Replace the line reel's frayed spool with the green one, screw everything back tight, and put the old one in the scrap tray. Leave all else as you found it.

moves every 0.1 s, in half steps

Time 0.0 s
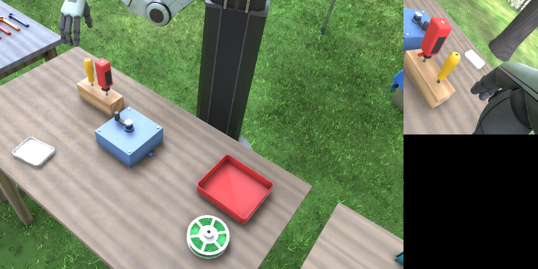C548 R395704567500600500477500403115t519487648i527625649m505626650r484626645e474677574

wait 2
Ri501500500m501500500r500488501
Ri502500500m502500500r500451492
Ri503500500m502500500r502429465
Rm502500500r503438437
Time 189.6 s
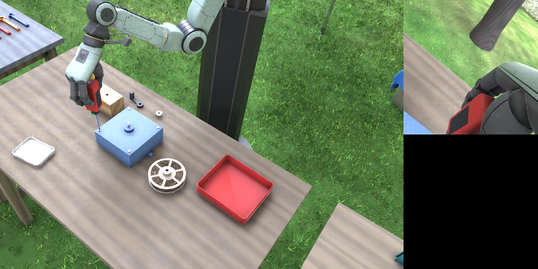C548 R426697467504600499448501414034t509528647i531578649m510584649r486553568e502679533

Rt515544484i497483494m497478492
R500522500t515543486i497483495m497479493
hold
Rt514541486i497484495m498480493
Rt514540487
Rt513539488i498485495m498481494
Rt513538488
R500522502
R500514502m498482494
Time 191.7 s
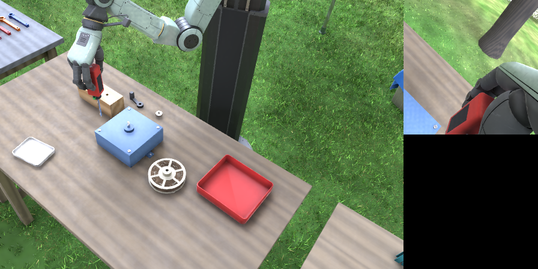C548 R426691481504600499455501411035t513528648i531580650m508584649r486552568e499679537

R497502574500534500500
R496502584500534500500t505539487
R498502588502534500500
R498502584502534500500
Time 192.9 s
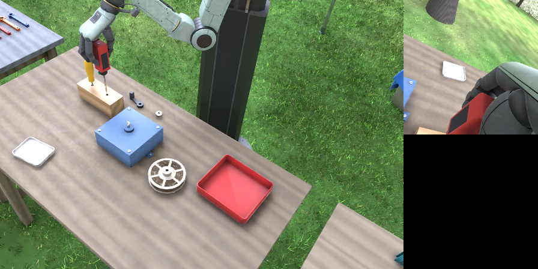C548 R425694515503600497420500440035t510528647i531579649m508584649r486552567e514685550

hold
R500506502500500498500
R498516502
R498520502
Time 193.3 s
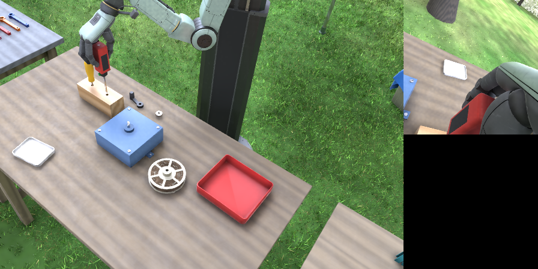C548 R424696515504600497420501440035t510528647i531579649m508584649r486552567e514686550

R500518500
R502514500
R502512500
R500508500
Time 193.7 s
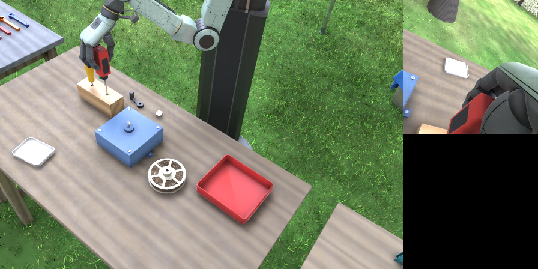C548 R425700515504600497420501440035t510528647i531579649m508584649r486552567e516686550

hold
hold
Rt504538488i498483495
R502498500
R502508500
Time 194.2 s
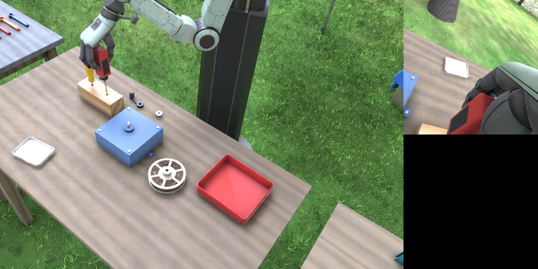C548 R425700515504600497420501440035t509528647i531579649m508584649r486552567e517686550

R500518500
R500524500t504537488i498485495m499482494
R500524500
R500524502t504535489i498486495m499483494
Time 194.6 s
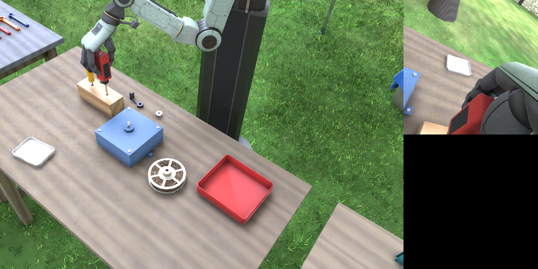C548 R425705515504600497420501440035t509528647i531579650m508584650r486552567e519687551

R500522502
R500522500
R500522500
R500518500t504537488m499482493
